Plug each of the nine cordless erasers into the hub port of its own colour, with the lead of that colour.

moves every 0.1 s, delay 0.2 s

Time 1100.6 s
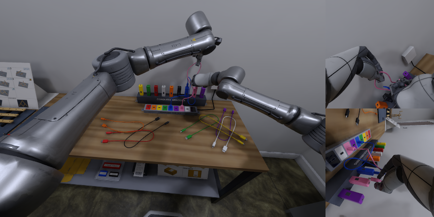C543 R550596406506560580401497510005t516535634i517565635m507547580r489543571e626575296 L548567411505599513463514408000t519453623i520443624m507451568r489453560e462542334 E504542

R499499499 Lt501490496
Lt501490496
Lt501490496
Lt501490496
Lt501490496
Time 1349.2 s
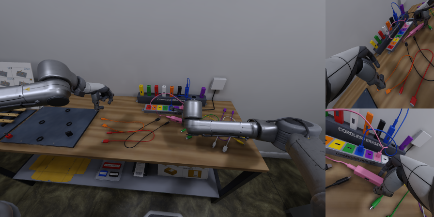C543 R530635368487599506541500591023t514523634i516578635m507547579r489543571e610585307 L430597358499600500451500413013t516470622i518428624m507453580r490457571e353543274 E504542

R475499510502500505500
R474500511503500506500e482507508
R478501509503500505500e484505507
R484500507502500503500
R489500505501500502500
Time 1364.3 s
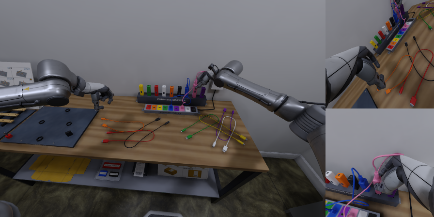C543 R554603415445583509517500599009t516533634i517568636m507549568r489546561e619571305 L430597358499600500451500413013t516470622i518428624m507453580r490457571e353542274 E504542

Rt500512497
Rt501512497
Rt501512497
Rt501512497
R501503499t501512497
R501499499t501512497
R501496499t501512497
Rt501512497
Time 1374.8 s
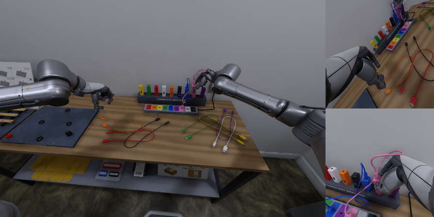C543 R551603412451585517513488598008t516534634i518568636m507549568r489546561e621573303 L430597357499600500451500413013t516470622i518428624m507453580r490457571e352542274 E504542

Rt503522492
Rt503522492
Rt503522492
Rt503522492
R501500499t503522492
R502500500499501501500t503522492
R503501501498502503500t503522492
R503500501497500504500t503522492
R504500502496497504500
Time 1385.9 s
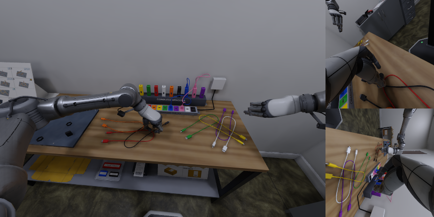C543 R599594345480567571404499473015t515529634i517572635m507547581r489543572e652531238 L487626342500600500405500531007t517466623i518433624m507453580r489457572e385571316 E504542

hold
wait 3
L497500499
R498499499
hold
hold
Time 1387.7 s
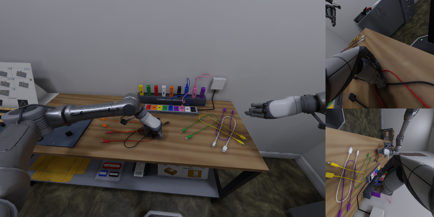C543 R599594344479567571404500472015t515529634i517572635m507547581r489543572e652531237 L487640342500600500405500531007t517466623i518433624m507453580r489457572e386579314 E504542

hold
Lt501496500i500503501
Lt501495500i500504501
Lt501495500i500505500
Lt501494500i501505500
Lt501495500i501505500
Lt501495500i500504501
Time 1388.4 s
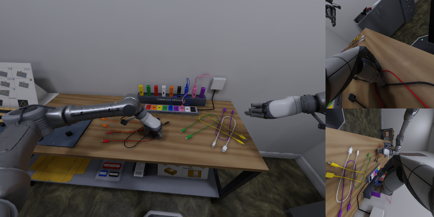C543 R599594345479567571404500472015t515529634i517572635m507547581r489543572e652531238 L487640342500600500405500531000t518461623i519437624m507453580r489457572e386579314 E504542

Lt501496500i500504501
Lt501495500i500504500
Lt501494500i501505500
Li501505499
Lt500497499i500501500
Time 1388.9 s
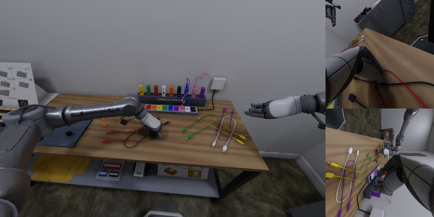C543 R599594345479567572404500472015t515529634i517572635m507547581r489543572e652531238 L487639342500600500405500531000t519455624i519442624m507453580r489457572e386579315 E504542

Lt501494497i501505497m500500499r500500499
Lt501492496i501507496m500500496r500500497
L498501499
Lt501492497m500500497r500500497
Lt501492497m500500497r500500497
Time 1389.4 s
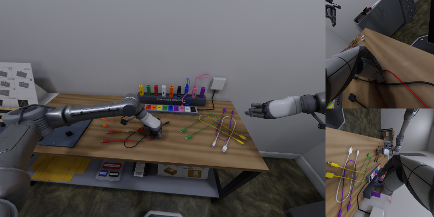C543 R599594345479567571404500472015t515529634i517572635m507547581r489543572e652531238 L487639342500600500405500531000t519454623i519441624m507453577r489457569e386579314 E504542

L499501499t501492497m500500497r500500497
Lt501492497m500500497r500500497
Lt501492497m500500497r500499497
Lt501492497m500500497r500499497
Lt501492497m500499497
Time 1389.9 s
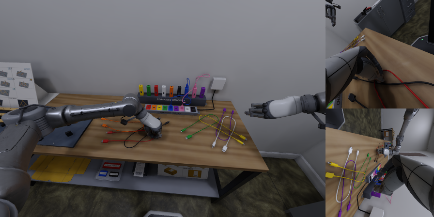C543 R599594345479567571404500472015t515529634i517572635m507547581r489543572e652531238 L487639342500600500405500531000t519454623i519441624m507453572r489456564e386579315 E504542

L499499499t501492497r500499498
L499498499t501492497
L499495499t501492497
L499491499r500499500
L498485499
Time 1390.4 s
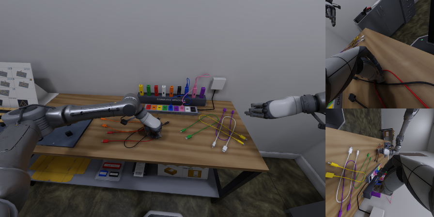C543 R599594344479567571404500472015t515529634i517572635m507547581r489543572e652531237 L487638342500600500405500531000t519454624i519441624m507452569r489455562e386578314 E504542

L498478499
L498467499
L497455498
L495446497
L493444497
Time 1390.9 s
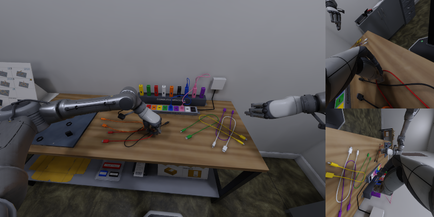C543 R599594344479567571404500472015t515529634i517572635m507547581r489543572e652531237 L486625342500600500405500531000t519454624i519441624m507452569r489454562e384571315 E504542

L493444497
L492444497e495468500
L491444496e495466499
L491445496e497469499
L491445496e498470498
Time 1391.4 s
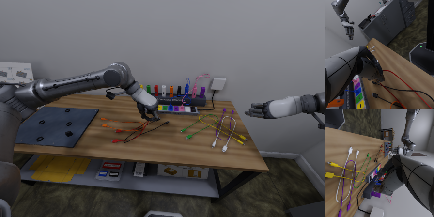C543 R599594344479567571404500472015t515529634i517572635m507547581r489543572e652531237 L483597340500600501405500531000t519454624i519441624m507452569r489454562e380555315 E504542

L490444496
L490445496
L490445496
L490448496
L490454496
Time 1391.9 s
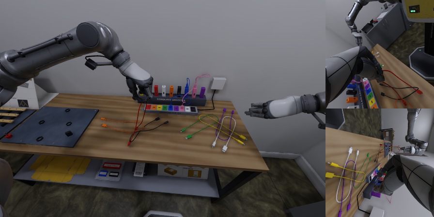C543 R599593344479567571404500472015t515529634i517572635m507547581r489543572e652531237 L478566338500600500405500531000t519454624i519441624m507452569r489454562e379540313 E504542

L492462496
L493469497e502484498
L494474498
L495479498
L496486498
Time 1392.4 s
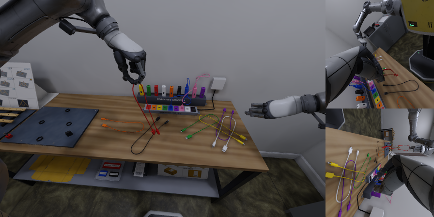C543 R599594344479567571404500472015t515529634i517572635m507547581r489543572e652531237 L474550337500600500405500531000t519454624i519441624m507452569r489454562e379531311 E504542

L498493498
hold
L499499499
hold
hold
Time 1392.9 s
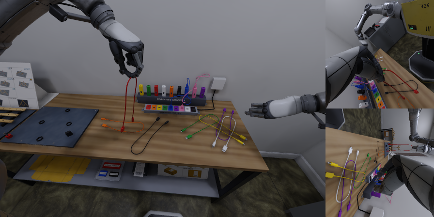C543 R599594344479567571404500472015t515529634i517572635m507547581r489543572e652531237 L474546337500600500405500531000t519454624i519441624m507452569r489454562e380529311 E504542

hold
hold
L499500499
hold
hold
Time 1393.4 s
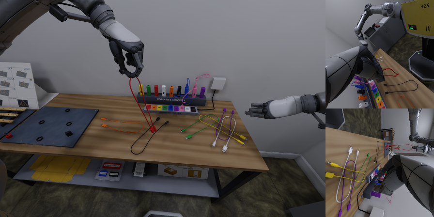C543 R599594344479567571404500472015t515529634i517572635m507547581r489543572e652531237 L474546337500600500405500531000t519454624i519441624m507452569r489454562e380529311 E504542

hold
hold
hold
hold
hold
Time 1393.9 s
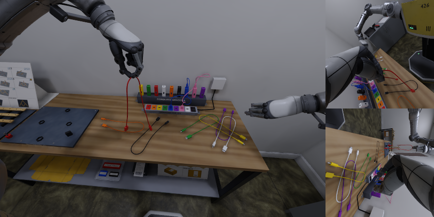C543 R599594344479567571404500472015t515529634i517572635m507547581r489543572e652531237 L474546337500600500405500531000t519454624i519441624m507452569r489454562e380529311 E504542

hold
hold
hold
hold
hold
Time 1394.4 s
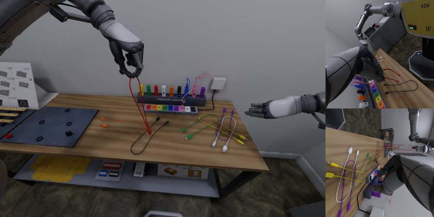C543 R599594344479567571404500472015t515529634i517572635m507547581r489543572e652531237 L474546337500600500405500531000t519454624i519441624m507452569r489454562e380529311 E504542

hold
hold
hold
hold
hold
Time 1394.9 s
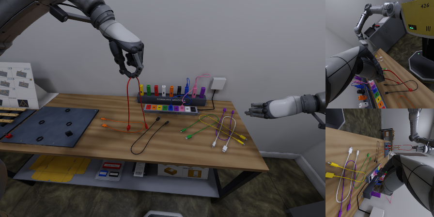C543 R599594344479567571404500472015t515529634i517572635m507547581r489543572e652531237 L474546337500600500405500531000t519454624i519441624m507452569r489454562e380529311 E504542

hold
hold
hold
hold
hold
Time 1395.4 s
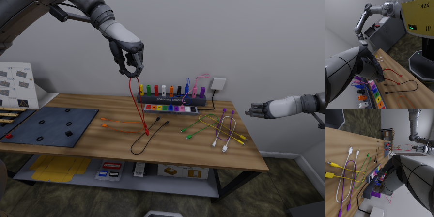C543 R599594344479567571404500472015t515529634i517572635m507547581r489543572e652531237 L474546337500600500405500531000t519454624i519441624m507452569r489454562e380529311 E504542

hold
hold
hold
hold
hold
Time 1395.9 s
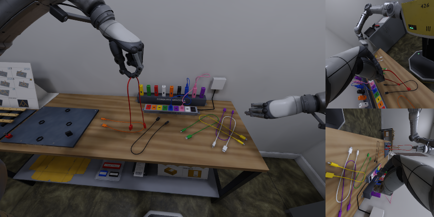C543 R599594344479567571404500472015t515529634i517572635m507547581r489543572e652531237 L474546337500600500405500531000t519454624i519441624m507452569r489454562e380529311 E504542

hold
hold
hold
hold
hold
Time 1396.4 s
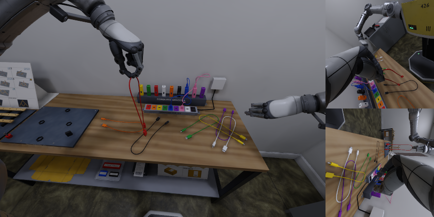C543 R599594344479567571404500472015t515529634i517572635m507547581r489543572e652531237 L474546337500600500405500531000t519454624i519441624m507452569r489454562e380529311 E504542

hold
hold
hold
hold
hold
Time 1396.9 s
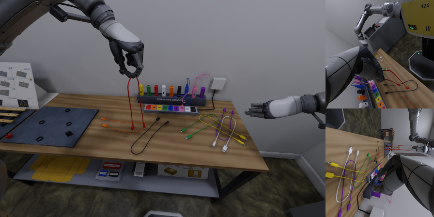C543 R599594344479567571404500472015t515529634i517572635m507547581r489543572e652531237 L474546337500600500405500531000t519454624i519441624m507452569r489454562e380529311 E504542

hold
hold
hold
hold
hold
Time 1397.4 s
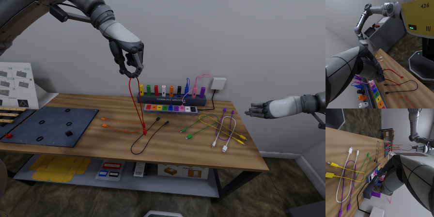C543 R599594344479567571404500472015t515529634i517572635m507547581r489543572e652531237 L474546337500600500405500531000t519454624i519441624m507452569r489454562e380529311 E504542

hold
hold
hold
hold
L495499502
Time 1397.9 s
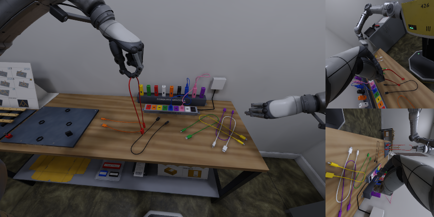C543 R599594344479567571404500472015t515529634i517572635m507547581r489543572e652531237 L474546337500600500405500531000t519454624i519441624m507452569r489454562e380529311 E504542

L492500505
L487500509
L484501512
L479501516
L475501520
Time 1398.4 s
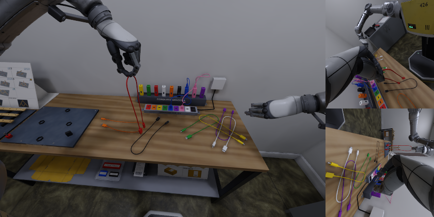C543 R599594344479567571404500472015t515529634i517572635m507547581r489543572e652531237 L470547341500600500405500531000t519454624i519441624m507452569r489454562e378530310 E504542

L471502524
L468503527
L464504531e498503499
L460505534
L458506535
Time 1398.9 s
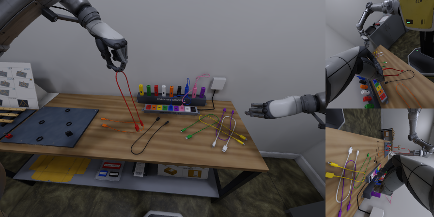C543 R599594344479567571404500472015t515529634i517572635m507547581r489543572e652531237 L455548354501600500405501531000t519454624i519441624m507452569r489454562e376533309 E504542

L458508536
L459509536
L459510535501500501500
L459512535
L460514534e516502513
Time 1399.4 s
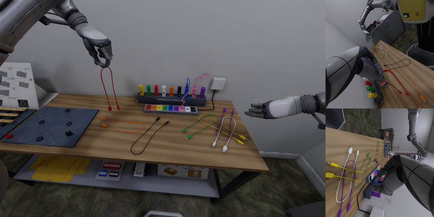C543 R599594344479567571404500472015t515529634i517572635m507547581r489543572e652531237 L432554374501600500405501531000t519454624i519441624m507452569r489454562e378536311 E504542

L464517531e518500515
L469518527
L475520522
L481522516
L487524510
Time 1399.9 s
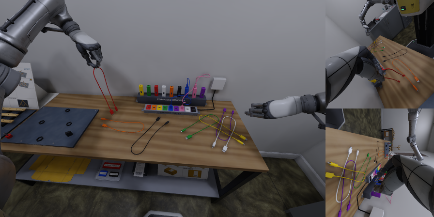C543 R599594344479567571404500472015t515529634i517572635m507547581r489543572e652531237 L417562388501600500405501531000t519454624i519441624m507452569r489454562e386537318 E504542

L493525506
L504525500
L514527495
L523533491e490520495
L529539489e490522493
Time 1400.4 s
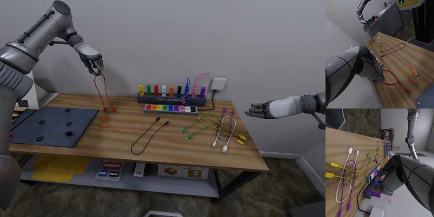C543 R599594344479567571404500472015t515529634i517572635m507547581r489543572e652531237 L417577390500600500405500531000t519454624i519441624m507452569r489454562e386544318 E504542

L533541488
L535542487
L536541487
L537540487
L537538487
